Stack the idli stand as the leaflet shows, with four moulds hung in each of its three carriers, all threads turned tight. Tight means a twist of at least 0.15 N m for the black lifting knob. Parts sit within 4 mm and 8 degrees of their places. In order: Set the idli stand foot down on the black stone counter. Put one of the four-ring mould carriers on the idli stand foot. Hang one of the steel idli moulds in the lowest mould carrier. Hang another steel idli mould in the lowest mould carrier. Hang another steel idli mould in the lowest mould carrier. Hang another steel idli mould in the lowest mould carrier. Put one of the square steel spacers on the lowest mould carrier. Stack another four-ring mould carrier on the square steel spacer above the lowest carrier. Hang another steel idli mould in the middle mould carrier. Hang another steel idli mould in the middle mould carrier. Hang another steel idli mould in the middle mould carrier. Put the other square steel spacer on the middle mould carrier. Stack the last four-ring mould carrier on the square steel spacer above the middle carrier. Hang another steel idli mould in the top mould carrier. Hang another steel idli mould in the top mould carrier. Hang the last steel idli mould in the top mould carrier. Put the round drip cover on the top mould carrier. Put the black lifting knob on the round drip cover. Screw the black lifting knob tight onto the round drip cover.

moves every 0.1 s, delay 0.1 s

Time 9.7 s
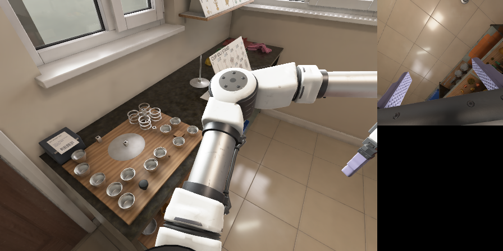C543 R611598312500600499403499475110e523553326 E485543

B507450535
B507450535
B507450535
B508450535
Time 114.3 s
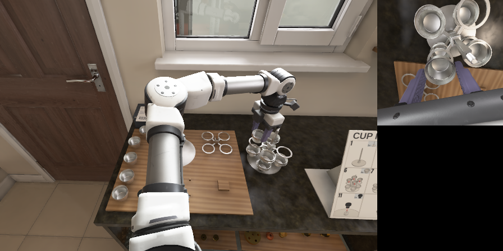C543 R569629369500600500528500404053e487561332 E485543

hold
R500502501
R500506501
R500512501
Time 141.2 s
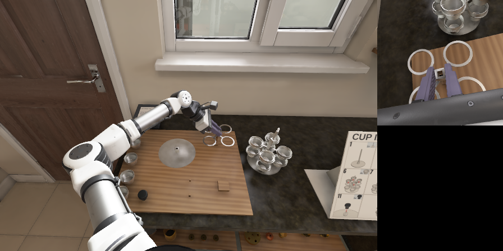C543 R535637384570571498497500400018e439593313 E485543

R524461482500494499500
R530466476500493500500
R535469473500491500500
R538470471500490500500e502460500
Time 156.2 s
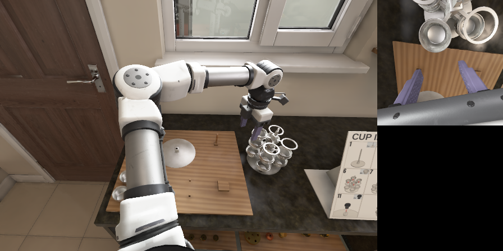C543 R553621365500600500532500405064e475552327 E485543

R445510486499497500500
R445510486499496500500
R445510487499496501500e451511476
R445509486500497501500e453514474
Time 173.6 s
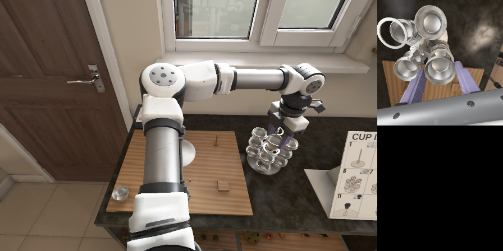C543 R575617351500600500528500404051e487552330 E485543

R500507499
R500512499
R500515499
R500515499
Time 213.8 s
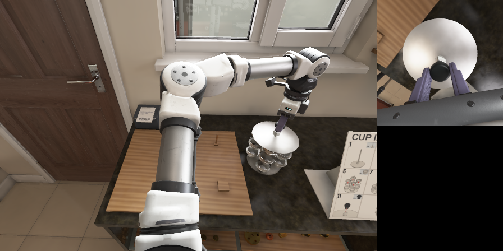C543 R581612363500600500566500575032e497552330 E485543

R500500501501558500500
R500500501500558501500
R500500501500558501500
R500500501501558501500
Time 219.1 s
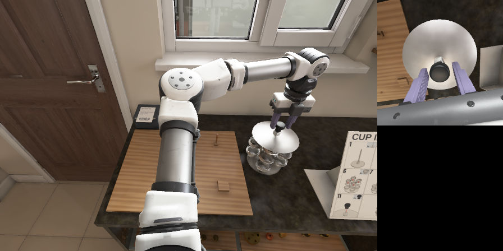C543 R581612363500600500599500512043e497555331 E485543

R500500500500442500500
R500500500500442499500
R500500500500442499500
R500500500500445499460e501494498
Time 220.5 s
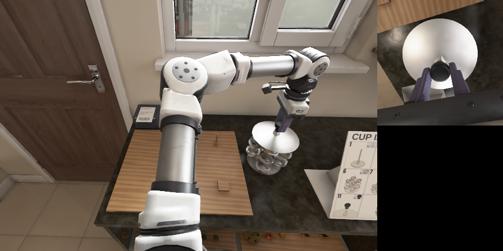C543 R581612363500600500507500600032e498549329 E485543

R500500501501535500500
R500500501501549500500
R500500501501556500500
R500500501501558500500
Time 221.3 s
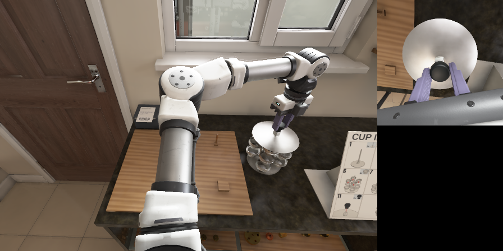C543 R581612363500600500597500524032e496555331 E485543

R501500501501558501500
R501500501501558501500
R501500501501558501500
R501500501501558501500
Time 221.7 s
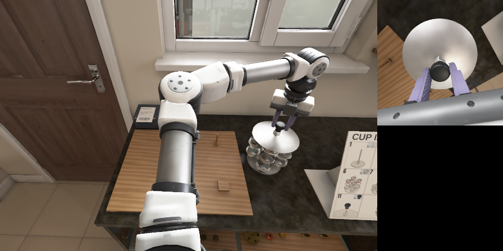C543 R581612363500600500584500445032e496558332 E485543

R501500501501558501500
R501500501501558501500
R501500500501558500500
R501500500501559500500
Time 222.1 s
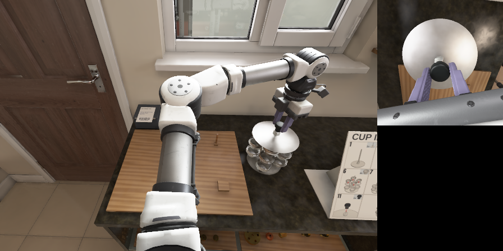C543 R581612363500600500518500402032e497561332 E485543

R501500500501559500500
R501500500501558500500
R501500500501558500500
R501500500501558500500
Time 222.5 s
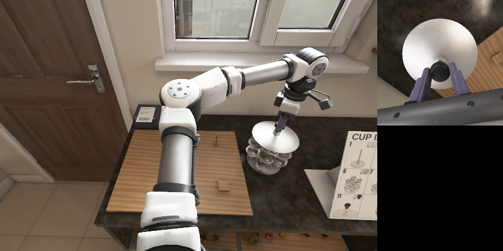C543 R581612363500600500440500420032e496563333 E485543

R501500499501558500500
R501500499500558500500
R501500499500558501500
R501500499500558501500
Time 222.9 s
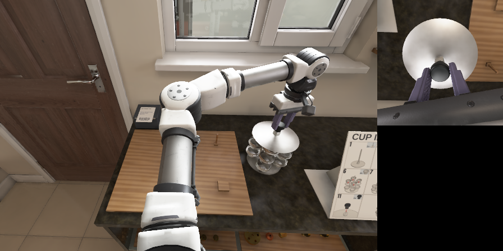C543 R581612363500600501401500489032e496565333 E485543

R500500499500558501500
R500500499500556501511
R500500499500544501500
R500500499500528501500
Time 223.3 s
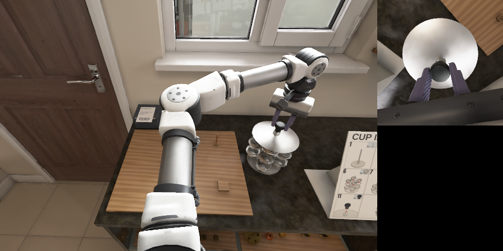C543 R581612363501600500424501564032e496566333 E485543

R500500500501514501500
hold
R500500500
hold
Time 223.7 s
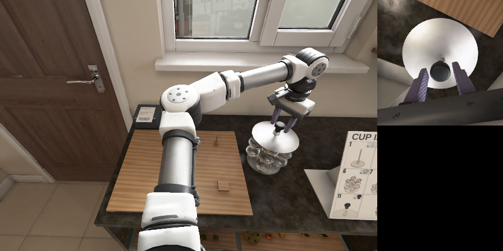C543 R581612363501600501444500583043e496567333 E485543

hold
hold
R500500500499492500500
R500500500499482500500
R500500500500465500500
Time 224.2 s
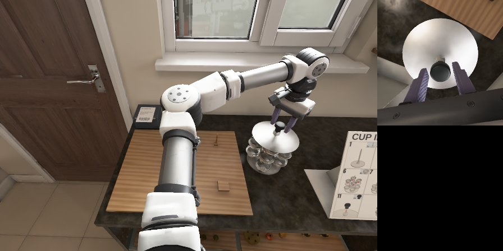C543 R581612363500600500438500578043e497567333 E485543

R500500500500451500500e501500500
R500500500500444500500
R500500500500442500500
R500500500500442499500
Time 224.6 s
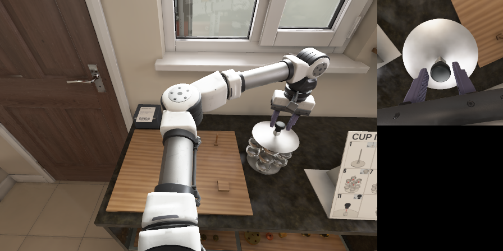C543 R581612363500600500402500522043e497566333 E485543

R500500500500442499500
R499500500500442499500
R500500500500442500500
R500500500500442499500
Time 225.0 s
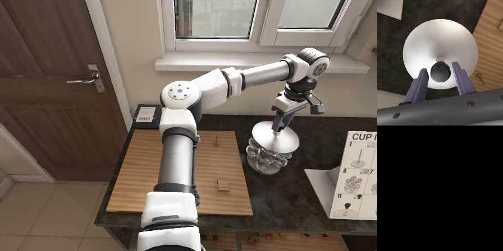C543 R581612363500600500418500443043e497564333 E485543

R500500500500442499500
R500500500500442499500
R500500500500442500500
R500500500500442500500
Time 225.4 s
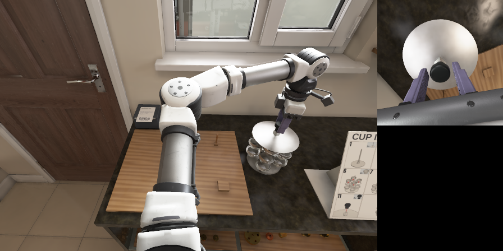C543 R581612363500600500485500401043e497562333 E485543

R500500500500442499500e500498500
R500500500500442499500
R500500500500442499500
R500500500500442499500
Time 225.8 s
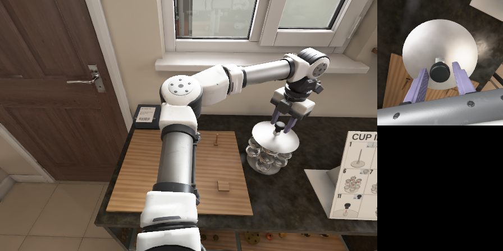C543 R581612363500600500562500421043e497560332 E485543

R500500500500443500500
R500500500500443500500
R500500500500442499500
R500500500500442499500
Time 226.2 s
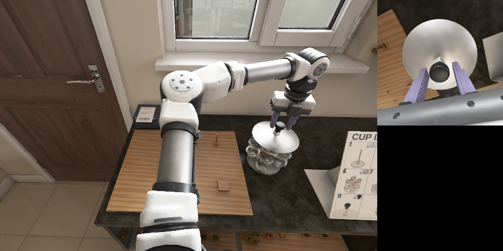C543 R581612363500600500600500491043e497557331 E485543

R500499500500442499500
R500500500500442500500
R500500500500442500500
R500500500500442500500
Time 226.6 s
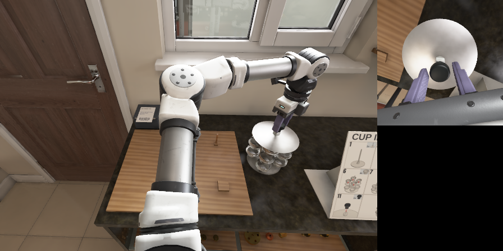C543 R581612363500600500575500567043e497553330 E485543

R500499500500445499460
R500499500500457499460
R500500500500471500460
R500500500500486500460
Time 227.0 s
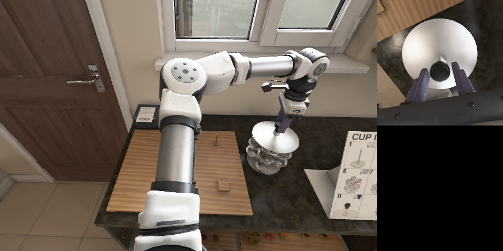C543 R581612363500600500516500599034e497549329 E485543

hold
hold
R500500500500500500500
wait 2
R500500500500508500500
R500500500500519500500
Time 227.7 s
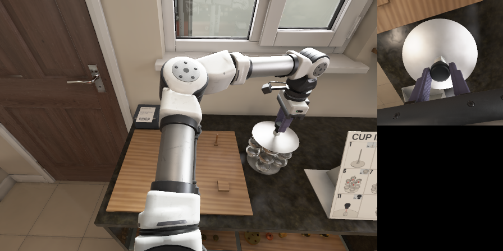C543 R581612363500600500508500600032e497549329 E485543

R500500500500535500500
R500501500500548501500
R500501500500556501500
R500501500500555501500
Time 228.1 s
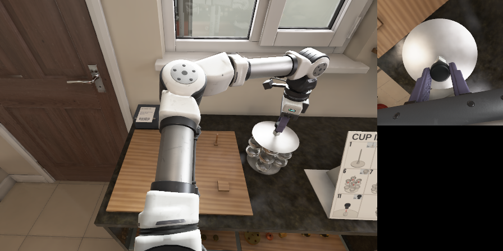C543 R581612363500600500550500587032e497551330 E485543

R500501500500543500500
R500501500500529501500
R500501500500521501500
R500501500500519501500
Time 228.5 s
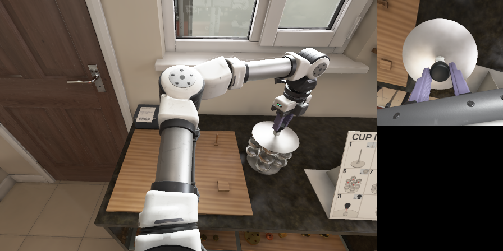C543 R581612363500600500591500542032e497554331 E485543

R500500500499519501500
R500500500499522501500
R500501500500534501500
R500501501500545501500
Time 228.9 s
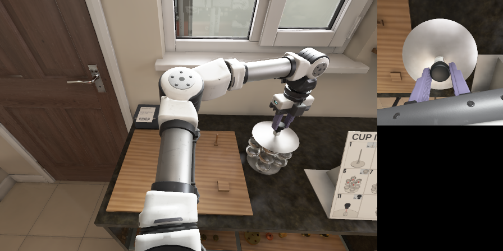C543 R581612363500600500599500514032e496555331 E485543

R500501501500541501500
R501501500500529501500
R501501500500521501500
R501501501500519501500
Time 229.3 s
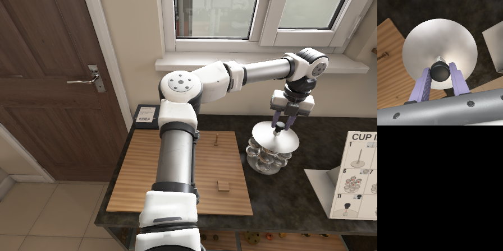C543 R581612363500600500593500462032e496557332 E485543

R501500501500519501500
R501500501501521500500
R501501500501534500500
R501501500501548500500
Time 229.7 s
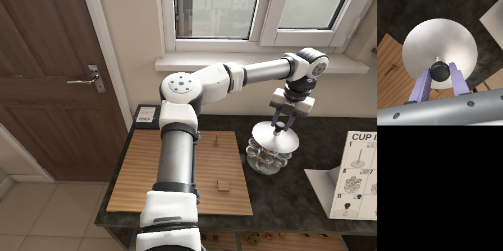C543 R581612363500600499578500438032e497558332 E485543

R501501500501556501500
R501501500501558501500
R501501500501558500500
R501501500500558500500
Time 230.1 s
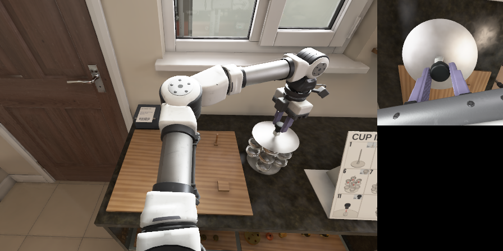C543 R581612363500600500517500401032e497561332 E485543

R501501500500558500500
R501501500501558500500
R501501500500558500500
R501501500500558501500
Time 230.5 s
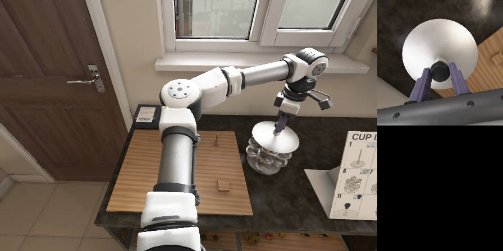C543 R581612363500600500440500420032e497563333 E485543

R501501500500558500500
R501501499500558500500
R501501499500558501500
R501501499500559501500
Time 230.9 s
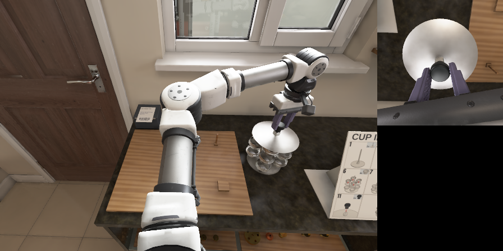C543 R581612363500600500401500489032e497565333 E485543

R500501500500559501500
R500501500500556501511
R500501500500543501500
R500501500500528501500
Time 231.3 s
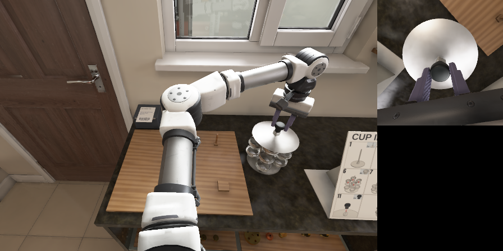C543 R581612363500600500424501565032e497566333 E485543

R500501500500514501500
hold
hold
hold
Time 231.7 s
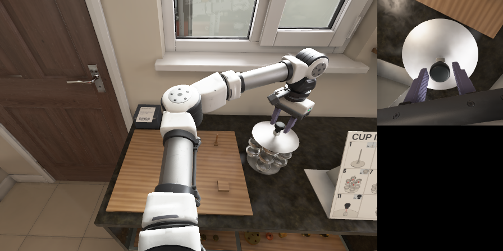C543 R581612363500600499443500582043e497567333 E485543

hold
hold
R500499500501492500500
R500499500501482499500e500502501
R500500500500465499500
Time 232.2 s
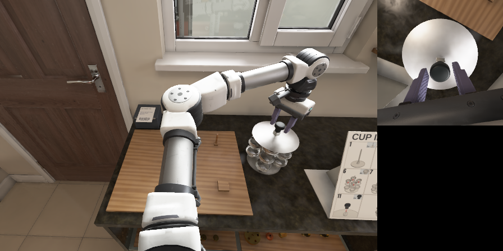C543 R581612363500600500437499578043e497567333 E485543

R500501500500451499500
R500500500500444500500
R500500500500442500500
R500500500500442499500
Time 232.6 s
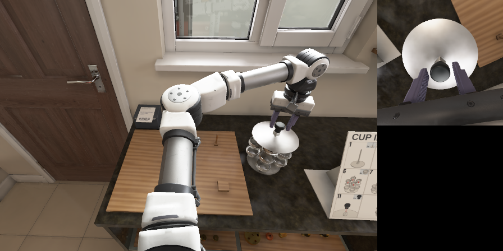C543 R581612363500600500402500522043e497567333 E485543

R500500500500442499500
R500500500500442499500
R500500500500442499500
R500500500500442499500
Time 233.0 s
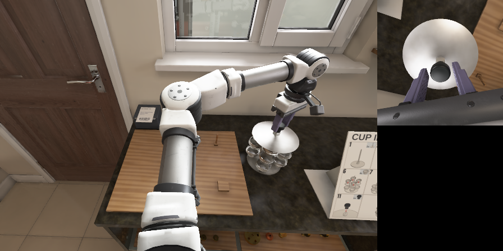C543 R581612363500600501418500443043e497565333 E485543

R500500500500442499500
R500500500500442499500
R500500500499442499500
R500500500499442499500e499497499
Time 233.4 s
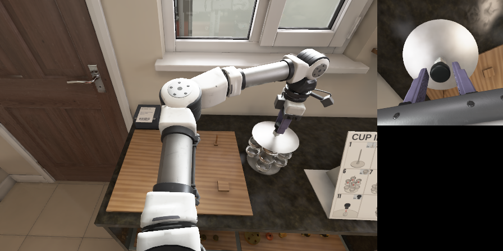C543 R581612363500600501485501401043e496562333 E485543

R500500500500442500500
R500500500500442500500
R500499500500442499500
R500500500500442499500
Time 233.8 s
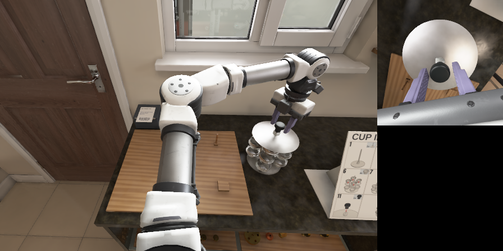C543 R581612363500600500562500422043e497560332 E485543

R500500500500442500500
R500500500500442500500
R500500500500442499500
R500500500500442499500
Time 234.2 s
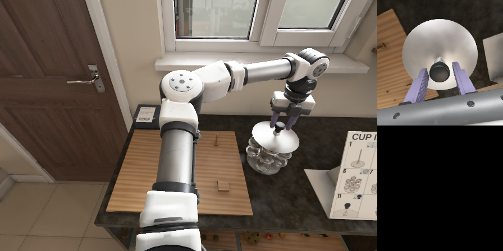C543 R581612363500600500600500492043e497557331 E485543

R500500500500442499500e500495499
R500500500500442500500
R500500500500442500500
R500500500500442499500
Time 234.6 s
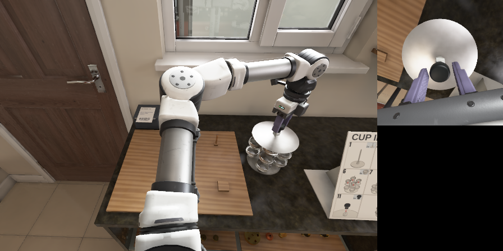C543 R581613363500600500574500567043e497554331 E485543

R500500500500445499460
R500499500500457499460
R500499500500472500460
R500500500500486500500
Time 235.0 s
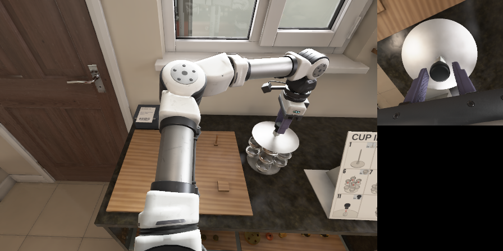C543 R581612363500600501515499599043e497551329 E485543

R500501500499495500460
hold
hold
R500500500500500500500
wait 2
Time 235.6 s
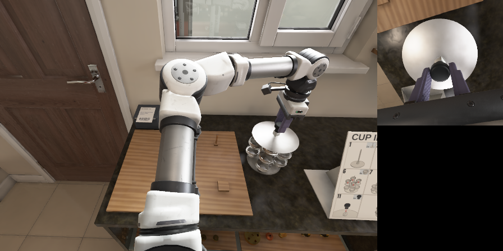C543 R581612363500600500507500600032e497550329 E485543

R500500500500508500500
R500500500500519500500
R500501500500535500500
R500501500500549501500
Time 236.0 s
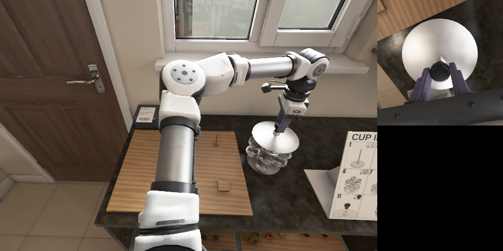C543 R581612363500600500524500597032e497551329 E485543

R500501500500557501500
R500501500500556501500
R500501500500543500500
R500501500500529500500
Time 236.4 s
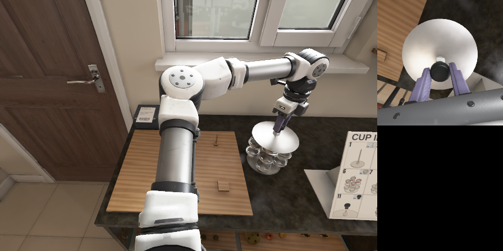C543 R581612363500600500584500554032e497554331 E485543

R500501500500521501500
R500501500500519501500
R500501500500519501500
R500501500500522501500
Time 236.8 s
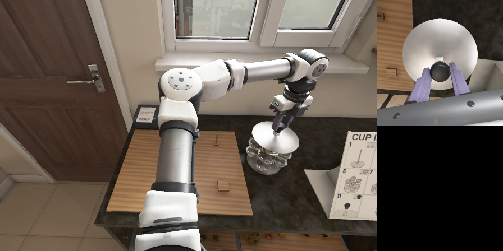C543 R581612363500600500597499526032e496556331 E485543

R500501500500535501500
R500501500500549501500
R501501500500556501500
R501501500500556502500
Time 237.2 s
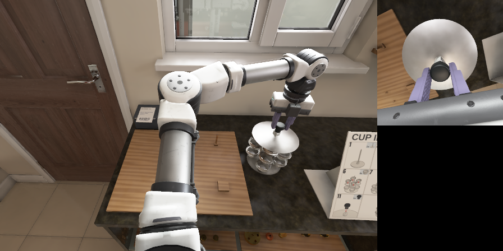C543 R581612363501600500596499471032e496558332 E485543

R501501500500543501500
R501501500500529501500
R501500500501521500500
R501500500501520500500
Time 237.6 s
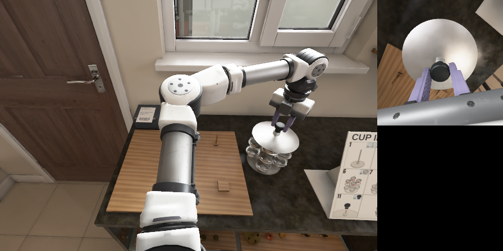C543 R581612363500600499567499425032e496560332 E485543

R501500500501520500500
R501500500500522501500
R501500500501534501500
R501501500501548500500
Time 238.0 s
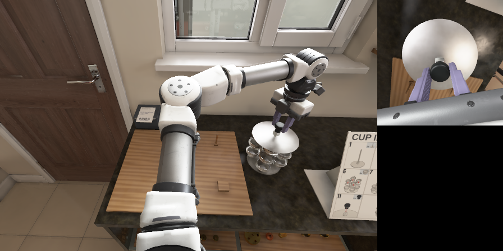C543 R581612363500600499541499409032e496561332 E485543

R501500500501556500500
R501500500501558500500
R501500500501559500500
R501500500501557500500
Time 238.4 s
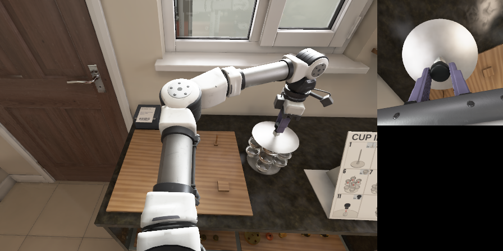C543 R581612363500600500465500406032e496563333 E485543

R501500500501544500500
R501500500500529500500
R501500500500514500500
hold
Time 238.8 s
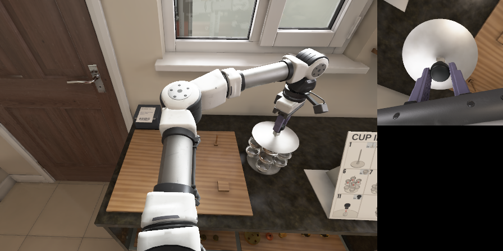C543 R581612363500600500421500439032e497564333 E485543

hold
R501500500500506500500
R501500500500514500500
R501500500500526500500
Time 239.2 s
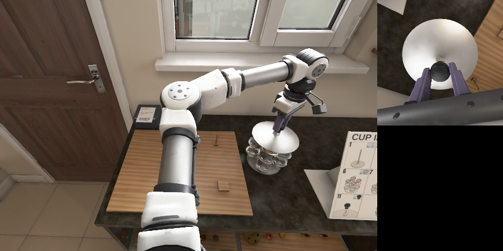C543 R581612363500600500417500445032e497564333 E485543

R501500500500535500500
R501500500500532500500
R501500500500522500500e499505500
R501500500500511500500
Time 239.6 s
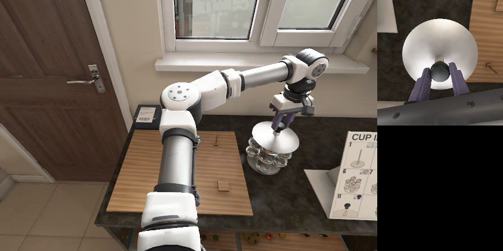C543 R581612363500600500402500482032e497565333 E485543

hold
hold
R501500500500501500528
hold
hold
